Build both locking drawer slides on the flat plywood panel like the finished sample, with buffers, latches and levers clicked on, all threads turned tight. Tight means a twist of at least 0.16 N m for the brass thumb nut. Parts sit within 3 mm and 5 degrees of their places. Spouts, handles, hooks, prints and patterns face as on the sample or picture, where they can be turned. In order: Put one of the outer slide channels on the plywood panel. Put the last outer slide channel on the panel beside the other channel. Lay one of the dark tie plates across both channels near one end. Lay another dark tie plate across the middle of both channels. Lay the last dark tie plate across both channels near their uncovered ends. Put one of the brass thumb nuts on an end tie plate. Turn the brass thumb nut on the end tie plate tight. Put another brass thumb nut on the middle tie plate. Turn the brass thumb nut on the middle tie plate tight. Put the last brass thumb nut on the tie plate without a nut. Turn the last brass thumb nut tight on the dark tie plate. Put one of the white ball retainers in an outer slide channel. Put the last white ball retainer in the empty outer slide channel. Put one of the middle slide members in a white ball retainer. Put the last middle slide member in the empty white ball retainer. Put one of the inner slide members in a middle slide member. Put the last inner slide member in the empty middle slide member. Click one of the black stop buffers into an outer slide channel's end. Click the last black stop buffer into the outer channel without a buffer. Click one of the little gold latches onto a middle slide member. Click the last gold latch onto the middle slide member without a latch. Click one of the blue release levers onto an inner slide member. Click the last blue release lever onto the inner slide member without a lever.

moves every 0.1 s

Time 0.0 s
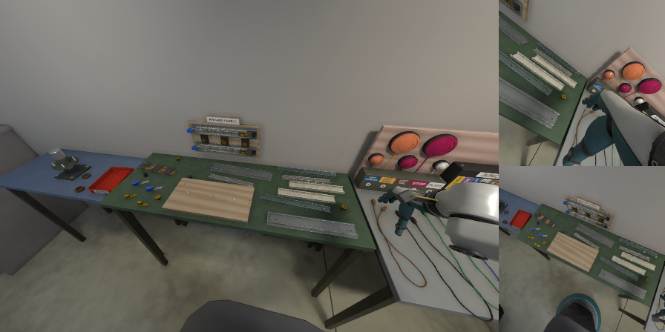C540 R609618325500600500520500598096t515488623i521606624m504606625r487607622l472604602e622533231

R499499500
R499495500
R499488500e500492498
R498481500e500483499
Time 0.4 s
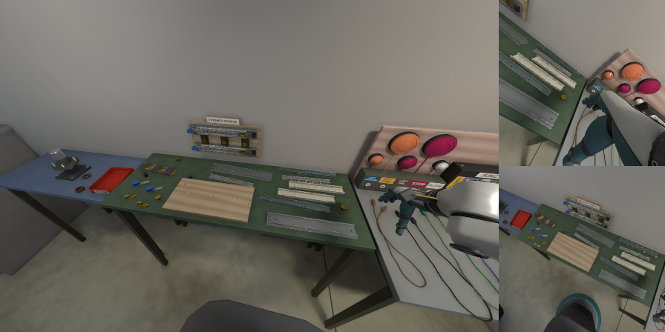C540 R609617325500600500520500598096t515488623i521606624m504606625r487607622l472604602e622534230

R498477500e500477501
R498482500e501482501
Re501491500
R499498500
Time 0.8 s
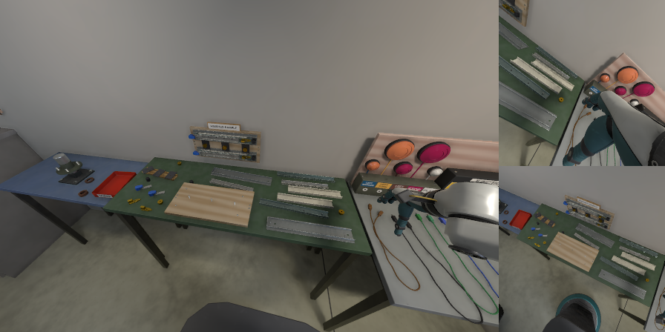C540 R609618326500600500520500598096t515488623i521606624m504606625r487607622l472604602e622532232

hold
hold
hold
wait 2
Ri501500500r500494501l500499500
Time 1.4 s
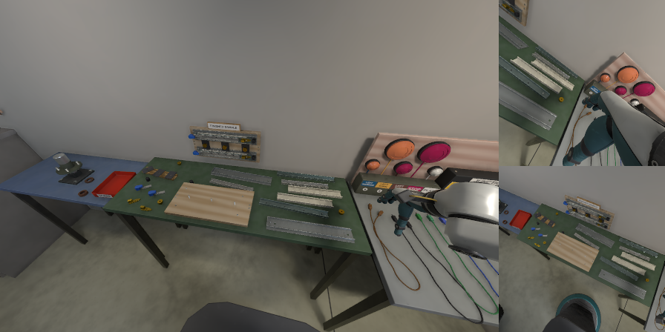C540 R609618326500600500520500598096t515488623i521606624m504606625r487607622l472604602e621532232

Ri502500500m501500500r500467498l502482507
Rm502500500r502438474l505451500
Ri502500500m502500500r502444453l507437475
Rr503467451l505454453
